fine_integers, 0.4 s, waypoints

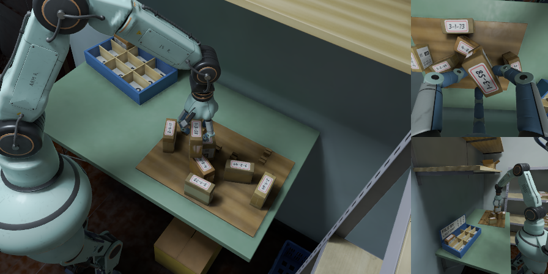R 324 -339 207, 1 -2 -100, 45 89 -1, 47, tips 0 -30 146, 30 17 147, -26 13 146. Base. Camera -302 -671 1047, 57 28 -78, 53 -85 8
32352,-33947,20715,7272,30455,-204,4656,0,-3023,14588,2984,1718,14674,-2596,1332,14564,0,0,0

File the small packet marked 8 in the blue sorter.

35323,-23969,20098,4783,31028,-51,3203,0,-2504,14434,1947,1021,14353,-1885,1132,14369,10,19,0
